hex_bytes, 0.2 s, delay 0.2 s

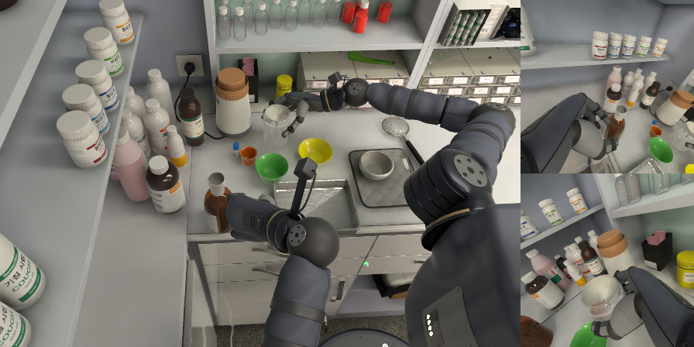R 53 755 733, -66 52 -54, -63 0 77, 65, tips 16 8 125, 20 87 125, 4 89 126, -13 87 122, -27 85 110. L -7 621 409, 8 71 70, 99 0 -10, 14, tips 15 -26 124, 15 -67 125, 6 -44 74, -10 -40 66, -22 -39 59. Camera 884, 1 80 60, 100 -1 0

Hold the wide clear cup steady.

8AC6F290D8E57F37757AC800800800800800800800800800800800800800800800800800800800800800DB0800800800800800800800800800800800800800800800
